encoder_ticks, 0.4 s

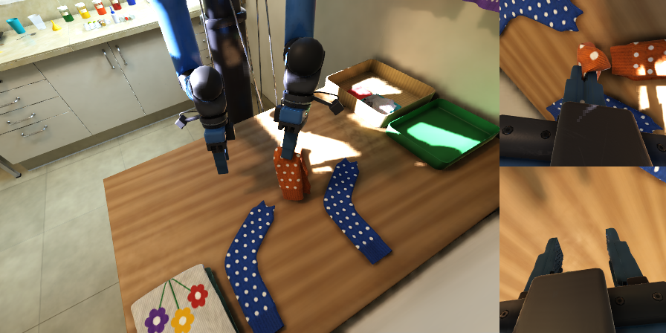R joints 3 -3 125 -4 -109 -73, 438 -250 101, 22 -8 -97, 90 -35 24, 54. L joints -32 24 98 7 -99 -105, 535 -98 152, 25 -29 -92, -61 69 -39, 5. Torso joints 680. Base. Camera 876 -327 601, -60 21 -77, 43 90 -8
2080,2017,3469,1998,808,1214,54,1685,2316,3158,2125,920,857,5,680,0,0,2048

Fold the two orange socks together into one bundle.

2080,2017,3469,1998,808,1214,54,1694,2231,3256,2131,909,847,6,680,0,0,2048
